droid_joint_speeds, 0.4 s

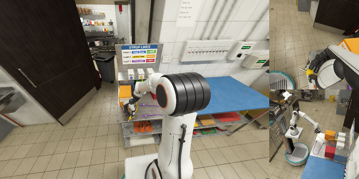R joints -4 13 118 13 55 -72, 476 116 121, -40 -10 -91, 62 70 -35, 12, tips 21 50 176, 34 84 178, 8 83 177, -14 61 79, -31 59 72. Torso joints 578. Base. Camera 26 145 795, 76 -10 -64, -14 -99 0

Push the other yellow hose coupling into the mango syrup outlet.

[-0.23, -0.23, 0.24, -0.04, -0.59, 1.12, 1.00, 0.000, 0.000, 0.000, 0.000, 0.000, 0.000, 0.000, 0.000, 0.000, 0.000, 0.000, 0.000, 0.000, 0.000, 0.000, 0.000, 0.000, 0.000, 0.000]
